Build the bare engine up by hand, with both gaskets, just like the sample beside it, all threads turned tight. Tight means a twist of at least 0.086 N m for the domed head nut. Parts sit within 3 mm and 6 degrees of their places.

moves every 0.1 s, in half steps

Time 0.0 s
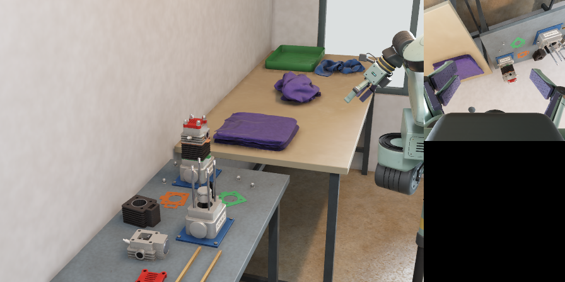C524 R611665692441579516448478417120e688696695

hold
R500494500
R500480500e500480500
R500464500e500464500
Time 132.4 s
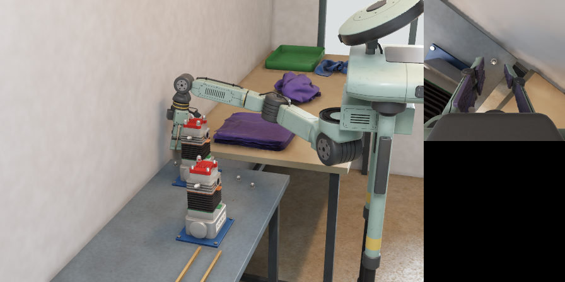C524 R454727752480598494473500596036e551684726

hold
hold
hold
Re507474501
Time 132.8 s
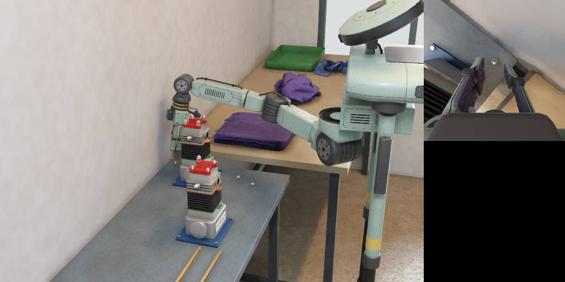C524 R454728751480598494473501596036e551684726

Re507452501
Re510442498
Re502444495
Re501446491
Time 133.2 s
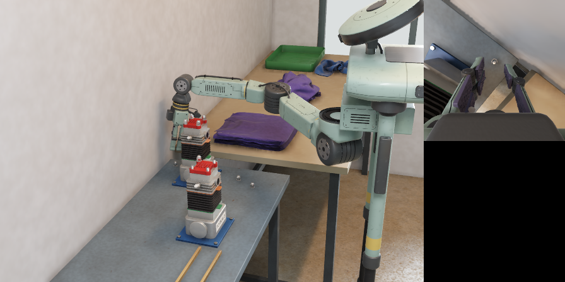C524 R454728752480598494473500596036e552674726

Re499446487
Re498450486
Re492450482
Re491454480
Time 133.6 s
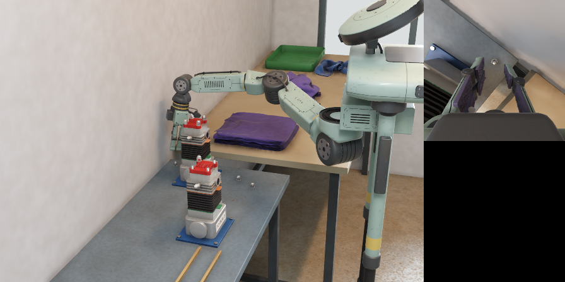C524 R454728752480598494473500596036e551663723

Re488456477
Re485460476
Re485462474
Re481464471
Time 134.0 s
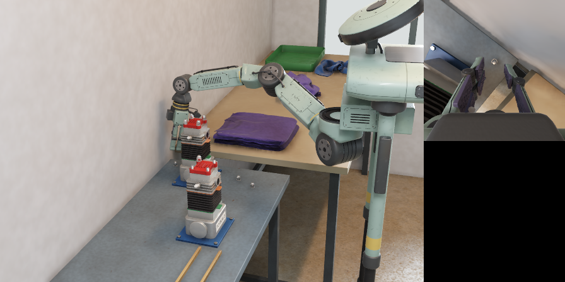C524 R454727752480598494473500596036e548654718

Re481468471
Re482474473
hold
hold
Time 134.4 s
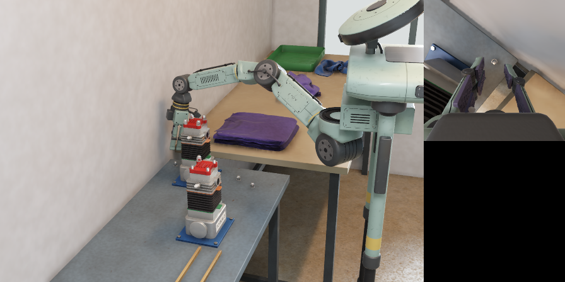C524 R454727752480598494473500596036e544649713

hold
R501510502
R500522500
R500540500
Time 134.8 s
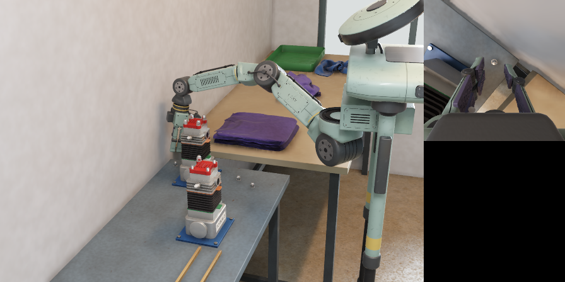C524 R454730752480598494473500596036e544650714

R502548499e505526517
R503542501e508526518
R500530500e508522514
R498514501
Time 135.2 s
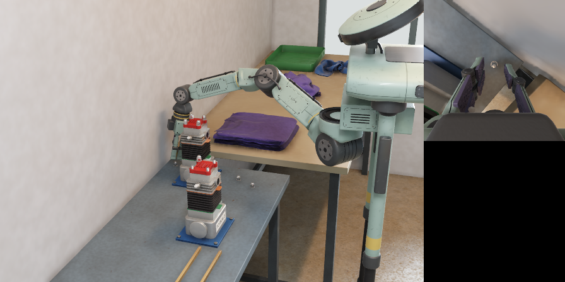C524 R455738752480598494473500596036e545655717

R500506500
hold
hold
R500506500
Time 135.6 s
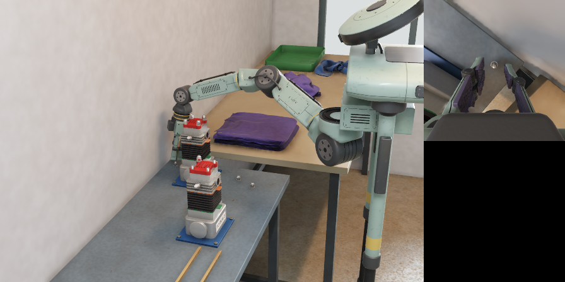C524 R455739752480598494473500596036e545655717

R500516500
R500528500e507520510
R500532500e509528516
R500530500e510526513
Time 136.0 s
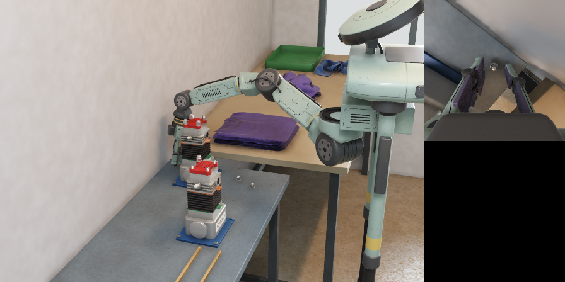C524 R455744752480598494473500596036e546659719

R500518500e508518509
R500508500
hold
hold
R500500500500500500464
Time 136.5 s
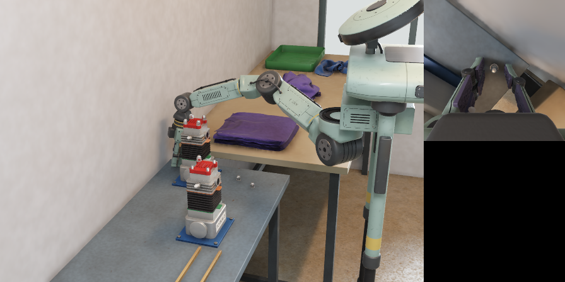C524 R455746752480598494473500596036e547662720

hold
hold
hold
hold
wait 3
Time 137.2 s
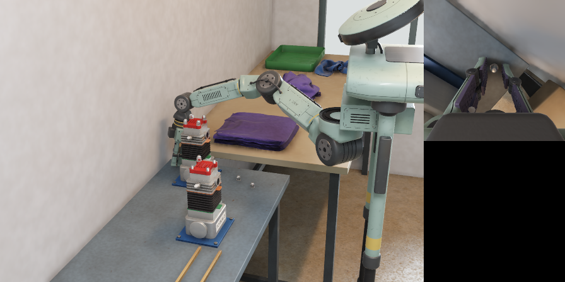C524 R455746752480598494473500596022e547662720

hold
hold
hold
hold
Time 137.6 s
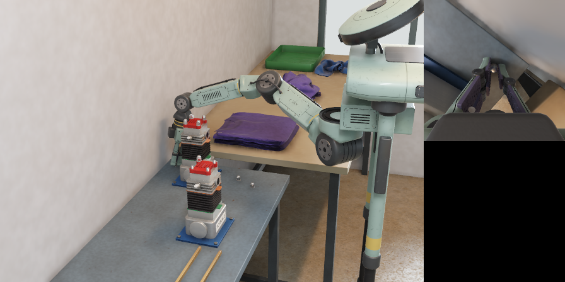C524 R455746752480598494473500596012e547662720

hold
hold
R500494500502498499500
R500484500503496501500e509498505
R500464496503488501500e514496507
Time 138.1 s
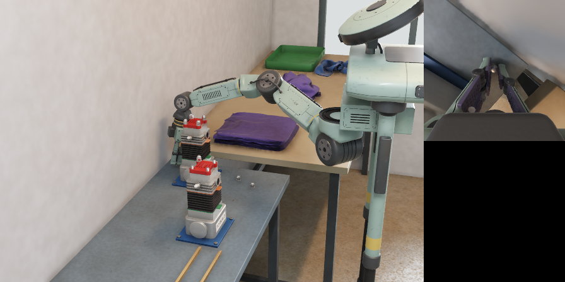C524 R455744752480598495472499596012e547661721

R502446495504478498500e514498507
R503422492507466497500e513494505
R503404488511454495500
R506392482511446495500
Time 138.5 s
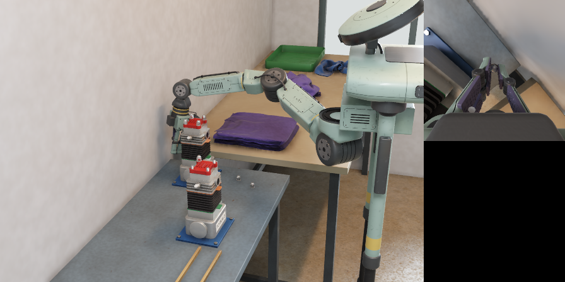C524 R455729750483598496450495586012e550659721

R507390475511442495500e502470490
R510390467511442495500e505480496
R511394460510442493500e500488496
R514398451510440493500e498490494
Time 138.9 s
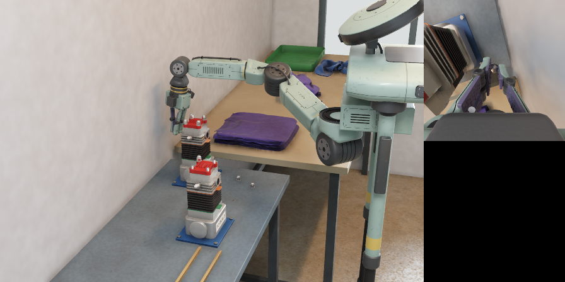C524 R457706743488599498419491558012e551654720

R515402444508440492500
R517408434508440492500
R518416425506440493500
R520424415506438493500e505456481
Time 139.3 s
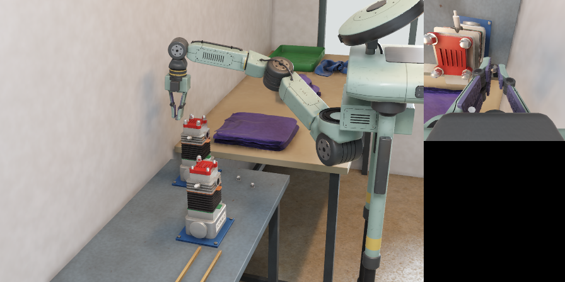C524 R461686730493600500402493516012e552648717

R523434412505440491500
R526442404503440492500e500482489
R527452399502440490500
R529462396502440490500
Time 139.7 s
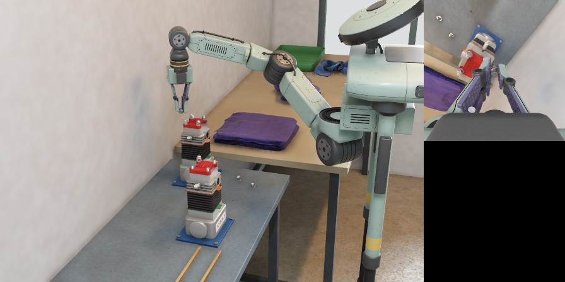C524 R466673710498600502404499472012e552642714

R528470392501442491500
R529478390501440491500e489486485
R530484387500440489500e485486480
R530492387498440490500e481492480
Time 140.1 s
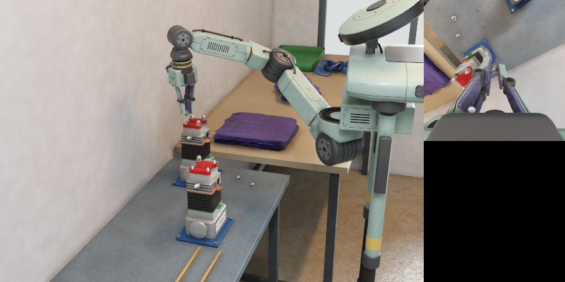C524 R472668687504600504425505434012e550639711

R530500387497440488500e472500480
R528506388497440488500e467504479
R530512387495440489500e462508477
R530518387495440489500e459512474
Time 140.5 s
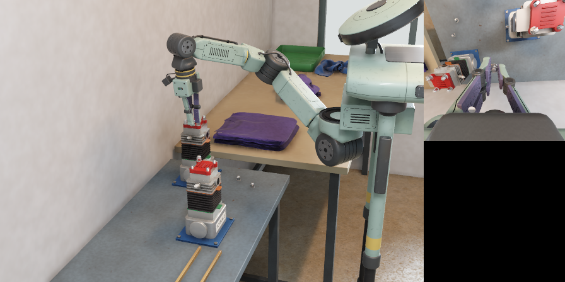C524 R478669664509599505460509409012e544639706

R530522387495440489500e452516470
R529528390493440490500e448518466
R529532394493442488500e447522464
R527536401493446488500e455514461
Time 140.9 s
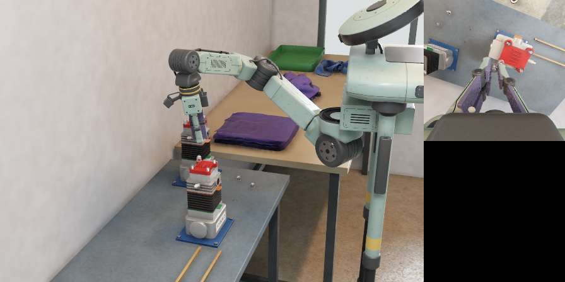C524 R484674641515599507504507400012e533643699

R524540409493450490500e456514458
R520538424492458492500e464516466
R515532444495468493500
R510520467496480495500
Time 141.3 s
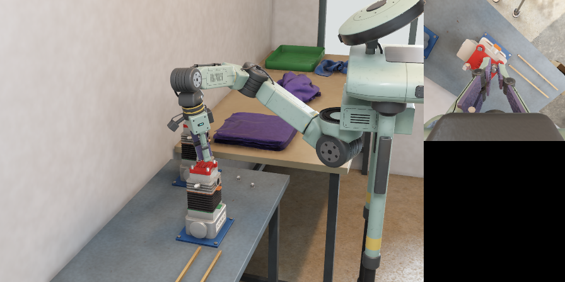C524 R489682624518598509535502406012e525646692

R504512485497490497500
R500506496
hold
hold
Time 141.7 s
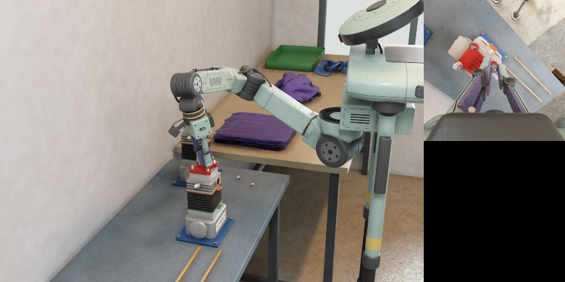C524 R489684622519598508539500408012e524648691

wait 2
R500500500
R500506500
R500510500
R500514500
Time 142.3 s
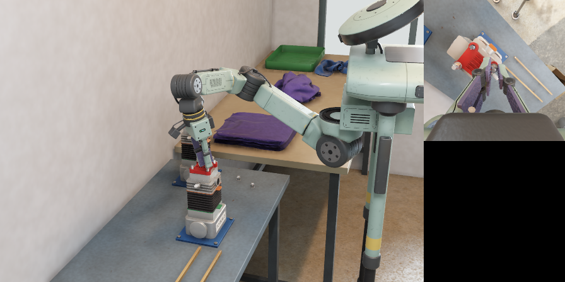C524 R489685622519598508539500408012e524648691

R500512500500508500500
R501508502500544500500e514490513
R499502503500584500500e532474523
R499500503500604500500e530486529
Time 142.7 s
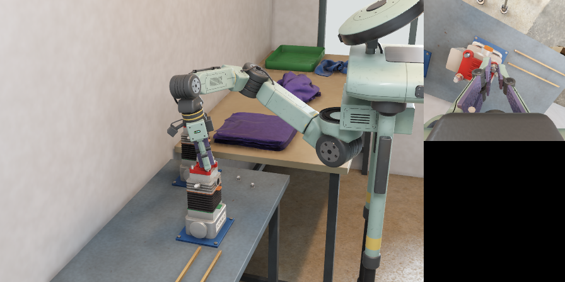C524 R489686623521598499499500400012e527646694

R499500503502608499500e523506534
R501500502502608499500e520516537
R501500502502606499500e519522540
R502500504502606499500e520522537
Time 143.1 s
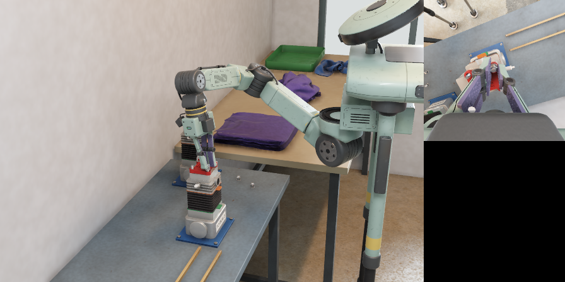C524 R489686623514598485429500430012e531649702

R502500504500610500500e525518537
R503500503502610499500e527512532
R503500501501612497500e523510527
R503500501499610498500e518508521
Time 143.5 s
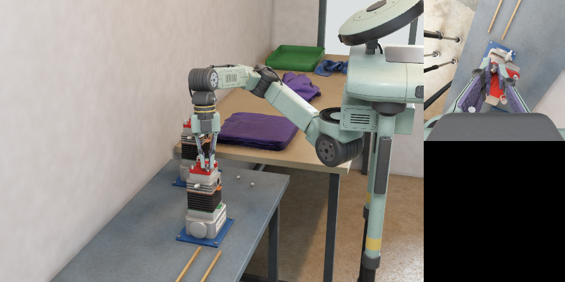C524 R489687624499598479400500502012e537652708

R503500501499610498500e512510517
R503500501499610498500e505504507
R504500500499610498500e502496499
R504500498499610498500e493492490
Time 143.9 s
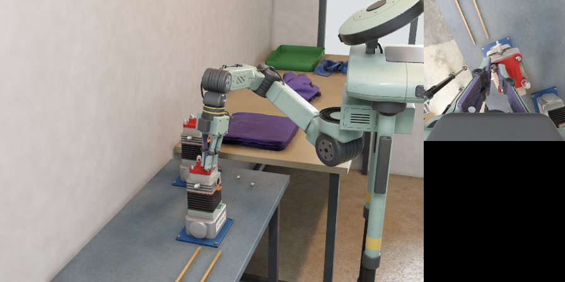C524 R490687624485598486431500572012e538652710

R504500498501608497500e492480482
R504500498499610498500e486478473
R502500499500610500500e478486470
R501500497500610500500
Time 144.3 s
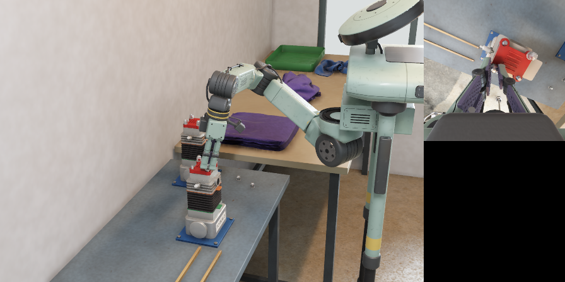C524 R490687623479598501504500600012e535648705

R501500497500608500500e479476461
R501500497500608500500
R501500497500608500500e475488461
R499500498500608500500
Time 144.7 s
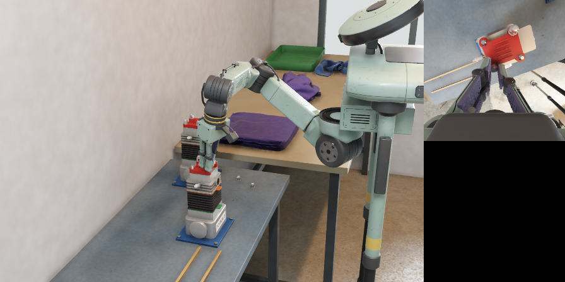C524 R490687623486598516573499568012e532643697

R499500498500610500500
R499500498501610502500e486488471
R499500498501602502500
R499500498500566500500
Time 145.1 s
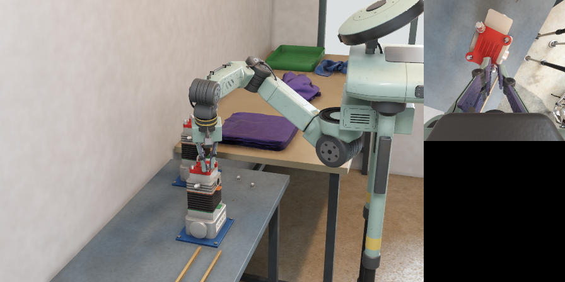C524 R490687622501598521600499500012e528640690

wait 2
R500500500500500500500
hold
R500500500501500502510
R502500499501500502508
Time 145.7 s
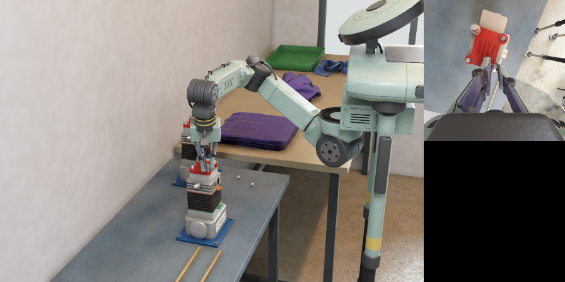C524 R490687622501598521600500495012e529639690

hold
R500500500
R498500501497500499500
R499500503487500501500
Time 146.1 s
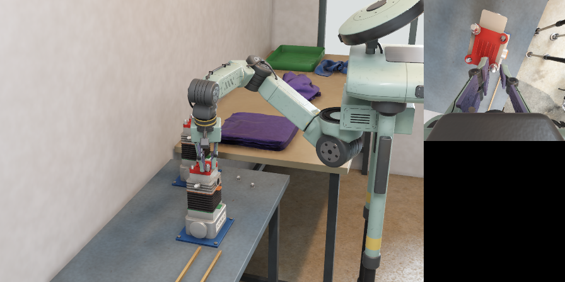C524 R490687622501598521600500495020e529639690

R500500504477500501500
R500500504472500501500
R499500503474492500500
R498502501482454499500
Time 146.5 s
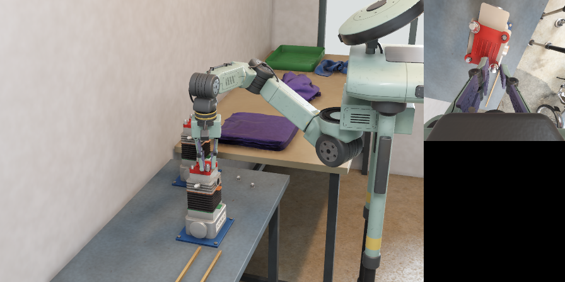C524 R490687623500600503600500497020e531645699

R498502501493414499500
R500502500499392498500
R500500500502386499500e483526496
R500500500500388500500e495508498
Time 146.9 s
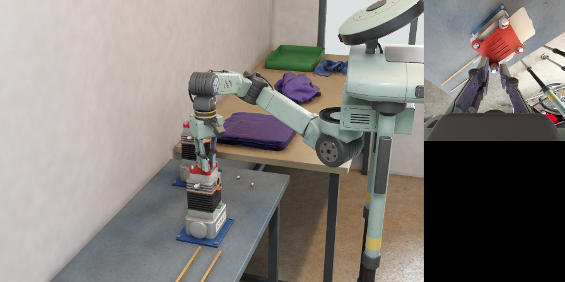C524 R490687623500600500579500562020e527655700

R500498500500386500500e503496501
R500500500500386500500e497504499
R500500500500388500500e500498500
R500500500500386500500e500500500
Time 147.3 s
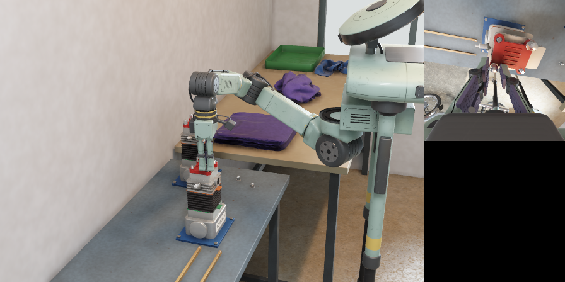C524 R490687623500600500508500600020e527655700

R500500500500388500500e502496499
R500500500500388500500e502496499
R500500500500388500500e500500500
R500500500500386500500e498504501
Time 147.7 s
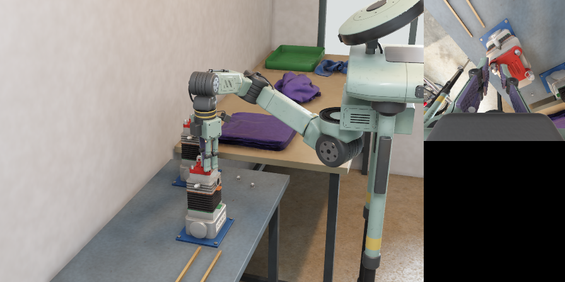C524 R490687623500600500433500574020e527654700

R500500500500386500500e497504499
R500500500500386500500e503496501
R500500500500386500500e500500500
R500500500500388500500e503496501
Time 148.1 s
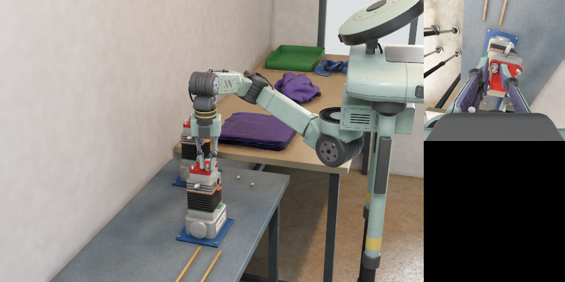C524 R490687623500600500400500501020e527655700

R499500498500388500500e497504499
R500500500500386500500e500500500
R500500500500388500500e503496501
R500500500500386500500e501500502
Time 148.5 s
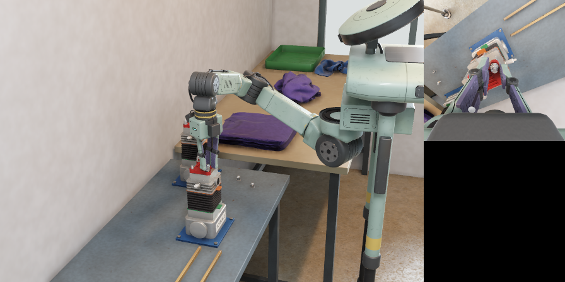C524 R490687623500600500431500428020e527654700

R500500500500386500500e503496501
R500500500500388500500e498506501
R500500500500386500500e500500500
R500500500500386500500e497504499
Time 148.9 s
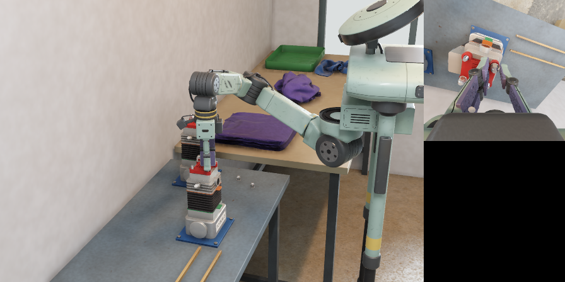C524 R490687623500600500505500400020e527655700

R500500500500396500488e503496501
R502500499500436500500e504494500
R500500500500484500500
R501500502500544500500e512478502
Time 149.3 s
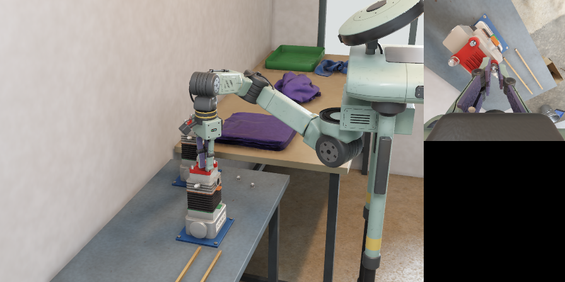C524 R490687623500600500550500414013e527654700

R499500503500588500500e523460503
R499500503500610500500
R499500503500614500500e515476500
R501500502500616500500e508486499
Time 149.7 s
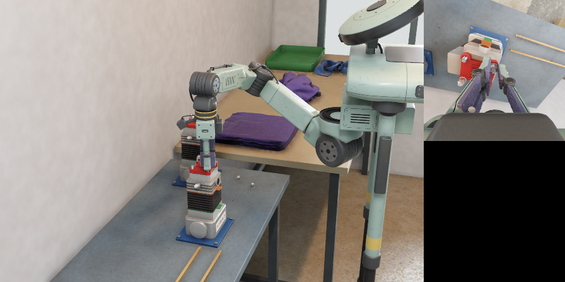C524 R490687623500600500483500401012e531647700

R501500502500614500500e504494498
R501500502502612499500e500502500
R501500502502614499500e502496499
R501500502500616500500e498502501
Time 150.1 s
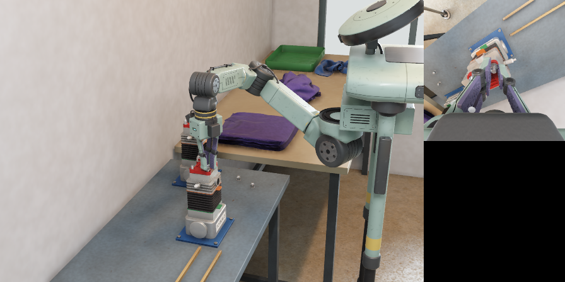C524 R489687623500600500417500445012e532646700

R503500501500616500500e501498502
R503500501499612498500e500500500
R503500501499612498500e500502500
R503500501500612500500e502498499
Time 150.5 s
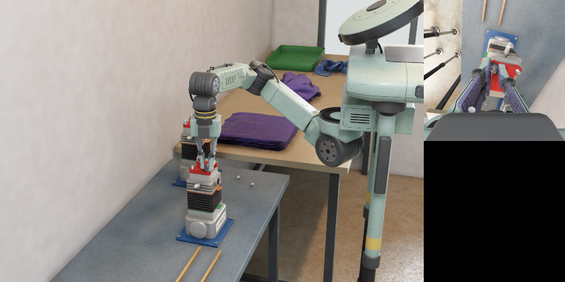C524 R489687623500600500403500523012e532646700

R503500501500616500500e500502500
R503500501499614498500e500498500
R502500499499614498500e500500500
R502500499500614500500e497502499
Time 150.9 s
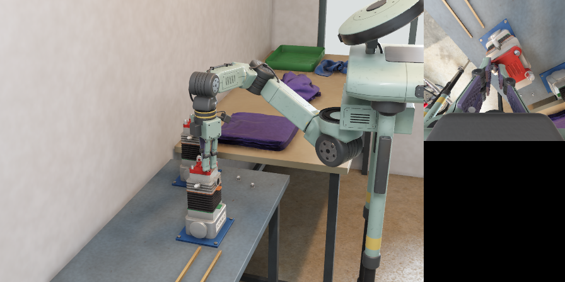C524 R489687623500600500451500587012e532646700

R502500499500612500500e502498499
R502500499500614500500e500500500
R502500499500612500500e500498500
R501500497500612500500e500500500
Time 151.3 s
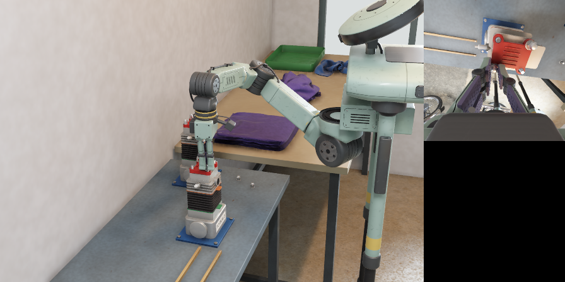C524 R490687623500600500530500595012e532646700

R501500497500612500500e498502501
R499500498500612500500e498504501
R499500498498612501500e496506502
R499500498498614501500
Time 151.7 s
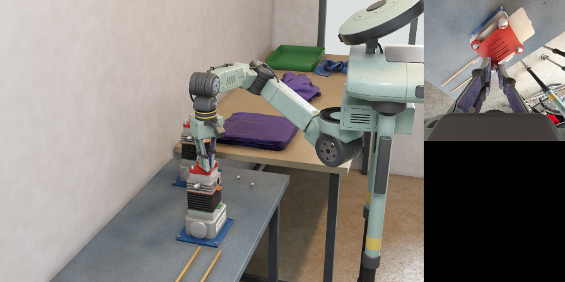C524 R490687623500600500590500544012e532646700

R499500498500606500500
R500500500500570500500
hold
hold
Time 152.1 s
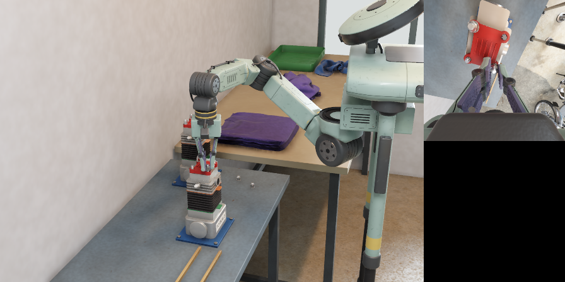C524 R490687623500600500600500495012e535642700

hold
R498500501500454500510
R498500501500410500508
R500500500500390500500e470548502
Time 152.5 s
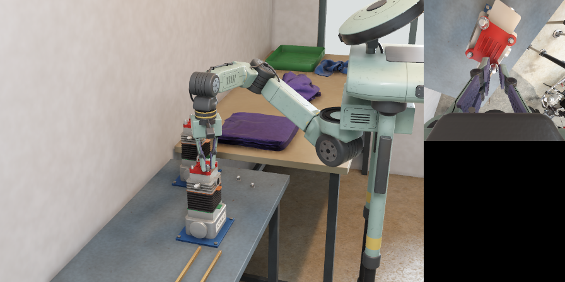C524 R490687623500600500597500526019e532647700

R500500500500388500500
R500500500500386500500e475544498
R500502500500386500500e491518499
R500502500500388500500e495510498
